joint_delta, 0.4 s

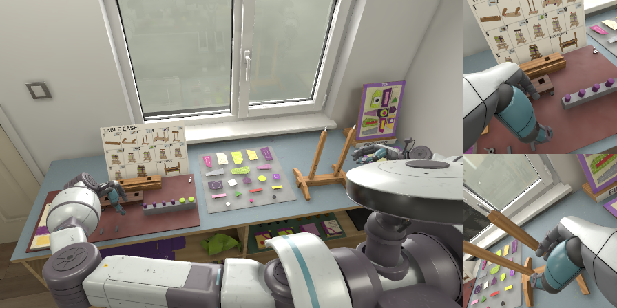R joints 40 79 -29 102 119 -30 37, 691 -410 234, 13 89 -43, 92 -27 -28, 38, tips 21 29 153, 30 87 155, 6 88 154. L joints 93 75 -86 65 117 -51 -15, 698 686 122, -17 -32 -93, -98 0 18, 43, tips 21 -15 153, 21 -101 155, 8 -55 93. Torso joints 477. Base. Camera -140 383 1112, 73 -16 -67, -19 -98 2

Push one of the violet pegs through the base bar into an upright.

R574528414626092520908501t500500500i500500500m500500500 L498496523553499487496478t500485500i502518500m500499500 B500500500
